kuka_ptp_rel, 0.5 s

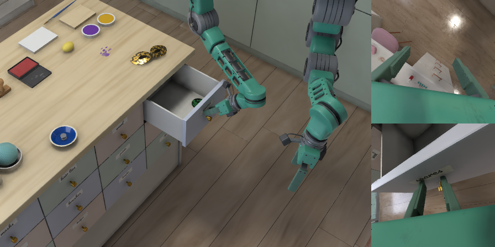R joints -70 -26 27 75 85 153 -79, 168 -99 90, 24 -72 -66, -94 0 -34, 34. L joints 25 -17 89 48 136 142 -144, 475 408 434, 22 -10 -97, -91 -37 -17, 104. Torso joints 363. Base. Camera 1396 652 1694, -53 -37 -76, -59 80 2

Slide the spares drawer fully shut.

R: PTP_REL {A1 8.49, A2 -13.69, A3 -4.04, A4 14.92, A5 7.38, A6 -14.93, A7 6.09}
R: GRIP(34.4)
L: PTP_REL {A1 0.03, A2 0.18, A3 -0.03, A4 -0.13, A5 -0.01, A6 -0.01, A7 -0.04}
